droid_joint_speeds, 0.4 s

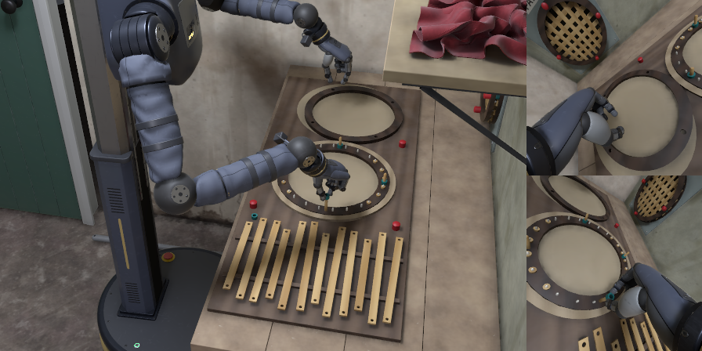R joints 16 31 -37 101 42 -57 -12, 481 -121 80, 1 0 -100, 68 73 1, 3, tips 15 34 125, 16 59 125, 6 45 63, -10 43 56, -22 41 51. L joints -6 49 -7 110 35 -57 20, 468 362 125, 0 0 -100, -100 6 0, 12, tips 15 -28 124, 15 -66 126, 6 -44 74, -10 -40 66, -21 -39 60. Torso joints 861. Base. Camera 541 -1525 1285, -12 76 -63, 99 15 -1

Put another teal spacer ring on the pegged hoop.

[-0.02, -0.03, -0.03, -0.12, -0.01, 0.11, -0.06, 1.00, 0.000, 0.000, 0.000, 0.000, 0.000, 0.000, 0.000, 0.000, 0.000, 0.000, 0.000, 0.000, 0.000, 0.000, 0.000, 0.00, 0.00, 0.00, 0.00, 0.00, 0.00, 0.00, 0.88, 0.000, 0.000, 0.000, 0.000, 0.000, 0.000, 0.000, 0.000, 0.000, 0.000, 0.000, 0.000, 0.000, 0.000, 0.000, 0.000, 0.000, 0.000, 0.000]
